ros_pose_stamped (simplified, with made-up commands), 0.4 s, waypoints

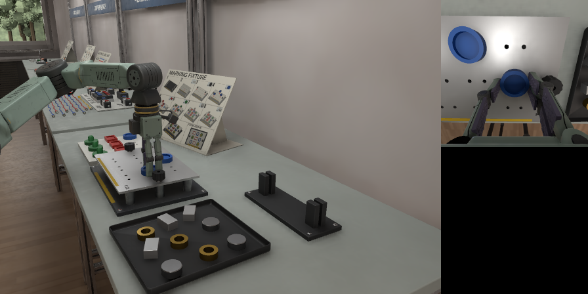R 628 -145 937, 0 0 -100, -17 -99 0, 52. Base. Camera 179 -1015 1305, 59 74 -31, 78 -63 0
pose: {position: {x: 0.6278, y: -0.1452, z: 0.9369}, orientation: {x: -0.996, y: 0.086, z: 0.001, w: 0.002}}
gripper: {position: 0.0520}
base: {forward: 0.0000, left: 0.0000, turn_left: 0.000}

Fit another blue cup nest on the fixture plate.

pose: {position: {x: 0.6278, y: -0.1453, z: 0.9357}, orientation: {x: -0.996, y: 0.087, z: -0.003, w: 0.000}}
gripper: {position: 0.0662}
base: {forward: -0.0002, left: 0.0005, turn_left: 0.000}
